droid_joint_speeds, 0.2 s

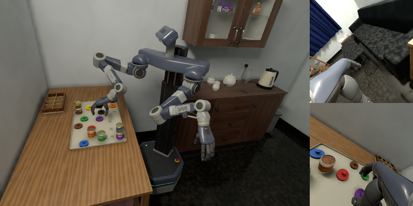R joints 54 100 -112 124 46 -92 131, 432 -295 93, 15 -9 -98, 60 -78 17, 66, tips 15 6 124, 24 87 126, 7 87 126, -10 41 66, -21 39 59. L joints -20 61 66 116 -46 -94 -36, 421 415 146, 0 -1 -100, -77 -64 0, 96, tips 15 12 123, 21 -106 124, 4 -106 125, -13 -107 122, -28 -104 102. Torso joints 517. Base. Camera 1164 498 817, -77 -39 -50, -50 86 9

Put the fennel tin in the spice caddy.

[-0.43, -0.04, -0.05, 0.18, -0.12, -0.05, -0.07, 0.32, 0.000, 0.000, 0.000, 0.000, 0.000, 0.000, 0.000, 0.000, 0.000, 0.000, 0.000, 0.000, 0.000, 0.000, 0.000, -0.01, -0.02, 0.02, 0.00, 0.02, 0.01, 0.00, 0.00, 0.000, 0.000, 0.000, 0.000, 0.000, 0.000, 0.000, 0.000, 0.000, 0.000, 0.000, 0.000, 0.000, 0.000, 0.000, 0.006, 0.000, 0.000, 0.00]
